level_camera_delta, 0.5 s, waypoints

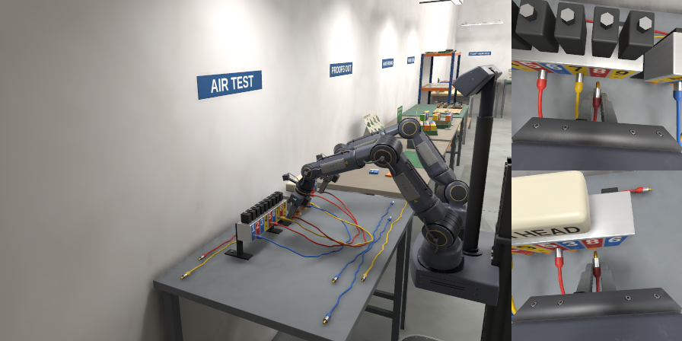R 301 640 1853, -37 90 22, 51 0 86, 13. L 124 639 1550, -37 90 22, 51 0 86, 13. Base. Camera 746, -1 27 96, 100 4 0

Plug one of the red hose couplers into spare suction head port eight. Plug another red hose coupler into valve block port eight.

R486499507500501500487 L484500509500501499487 B500500500
